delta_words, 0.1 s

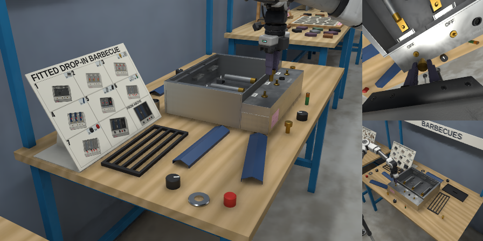R 296 353 1160, 1 100 1, 72 -1 69, 24. Base. Camera 543, -1 42 91, 100 2 0

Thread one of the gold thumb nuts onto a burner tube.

R left 52 up 3 away 25 ccw 23 close 23 B500500500
